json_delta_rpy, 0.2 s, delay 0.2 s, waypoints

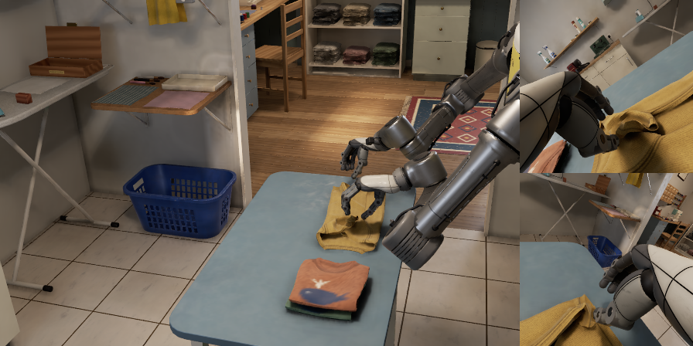R 560 -260 871, 34 8 -94, 67 -72 18, 33, tips 15 26 134, 25 75 135, 6 75 135, -11 75 131. L 488 3 874, 40 8 -91, -90 -13 -41, 32, tips 15 -26 134, 25 -75 135, 6 -75 135, -11 -75 132. Base. Camera 219 1484 1703, 32 -85 -42, -94 -32 -5

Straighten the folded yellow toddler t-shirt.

{"right": {"position": {"x": -8.0, "y": -6.3, "z": 25.0}, "rotation": {"roll": -3.9, "pitch": 5.7, "yaw": 9.6}, "thumb": {"thumb_x": -0.5, "thumb_y": 0.1, "thumb_z": 0.2}, "middle": {"middle_x": -0.1, "middle_y": 0.1, "middle_z": 0.1}, "ring": {"ring_x": 0.0, "ring_y": 0.1, "ring_z": 0.0}}, "left": {"position": {"x": -14.8, "y": 13.3, "z": 22.5}, "rotation": {"roll": -0.5, "pitch": 6.7, "yaw": -2.4}, "thumb": {"thumb_x": -0.3, "thumb_y": 0.3, "thumb_z": 0.2}, "index": {"index_x": -0.1, "index_y": 0.2, "index_z": 0.0}, "ring": {"ring_x": 0.0, "ring_y": -0.1, "ring_z": 0.0}}, "base": {"forward": 0.4, "left": -0.2, "turn_left": 0.1}}
